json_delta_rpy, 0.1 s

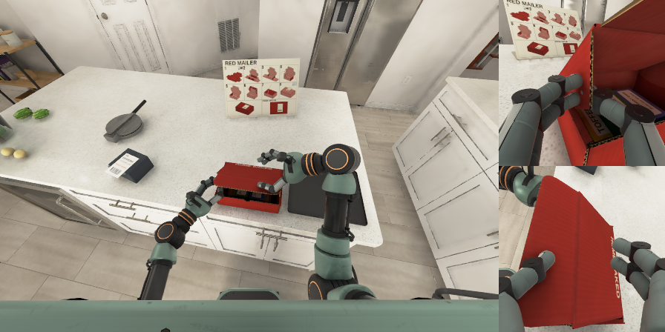R 469 -43 215, 28 73 -62, 95 -11 30, 62, tips 0 -39 145, 12 41 147, -12 40 147. L 502 115 108, 84 -54 -1, -54 -84 4, 0, tips 0 8 145, 12 -7 146, -12 -8 146. Base. Head 0 52. Camera 127 0 687, 62 0 -79, 0 -100 0

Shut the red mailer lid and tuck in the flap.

{"right": {"position": {"x": 1.8, "y": 2.5, "z": -10.4}, "rotation": {"roll": 1.4, "pitch": 1.5, "yaw": 0.2}, "grip": 0.53}}
